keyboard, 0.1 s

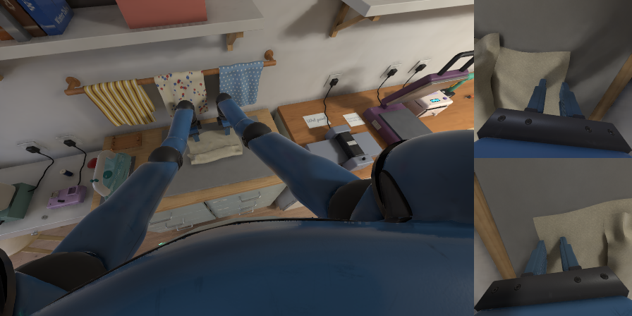R -62 750 593, 0 100 0, 30 0 -95, 28. L -236 751 546, -1 100 1, -30 -1 95, 28. Base. Camera 1629, 0 88 48, 100 0 0

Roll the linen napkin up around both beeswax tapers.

R> f1 L> f1
